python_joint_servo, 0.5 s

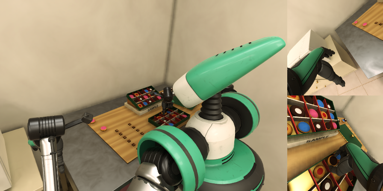R joints 91 63 -91 113 47 -94 108, 518 -315 56, 1 0 -100, 55 -83 0, 23, tips 15 21 124, 14 72 125, 7 45 63, -10 43 56, -22 42 50. L joints -26 60 77 132 85 -97 13, 334 428 247, 0 0 -100, -100 0 0, 96, tips 15 12 123, 21 -106 124, 4 -106 125, -13 -107 122, -28 -104 102. Torso joints 203. Base. Camera -135 485 689, 66 -60 -45, -65 -76 6
right.servo_j([1.591, 1.102, -1.591, 1.971, 0.824, -1.645, 1.878])
right.gripper.move(0.023)
right.move_thumb(0.015, 0.021, 0.124)
right.move_index(0.014, 0.072, 0.125)
right.move_middle(0.007, 0.045, 0.063)
right.move_ring(-0.010, 0.043, 0.056)
right.move_little(-0.022, 0.042, 0.050)
left.servo_j([-0.452, 1.048, 1.346, 2.311, 1.487, -1.697, 0.229])
left.gripper.move(0.096)
left.move_thumb(0.015, 0.012, 0.123)
left.move_index(0.021, -0.106, 0.124)
left.move_middle(0.004, -0.106, 0.125)
left.move_ring(-0.013, -0.107, 0.122)
left.move_little(-0.028, -0.104, 0.102)
torso.move(0.203)
base.move(0.000, 0.000, 0.000)

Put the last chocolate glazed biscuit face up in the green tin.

right.servo_j([1.590, 1.102, -1.591, 1.970, 0.824, -1.643, 1.879])
right.gripper.move(0.029)
right.move_thumb(0.015, 0.016, 0.124)
right.move_index(0.014, 0.077, 0.125)
right.move_ring(-0.011, 0.042, 0.056)
right.move_little(-0.021, 0.041, 0.051)
